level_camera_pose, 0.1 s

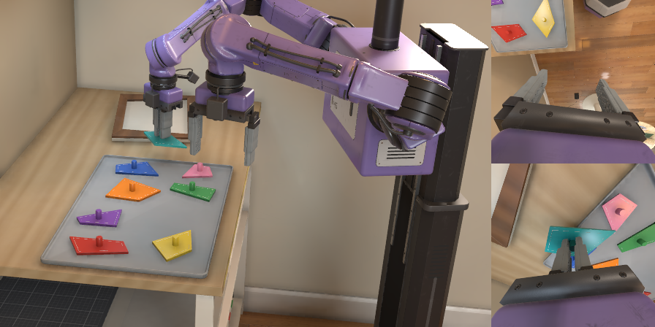R -170 796 1877, 0 100 0, 74 0 -68, 13. L -11 593 1319, 0 100 0, 94 0 -34, 94. Camera 1685, 2 42 91, 100 -5 0
R457699719500600500574500432013 L497648580500600500594500466094

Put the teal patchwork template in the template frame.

R457699740500600500543500410007
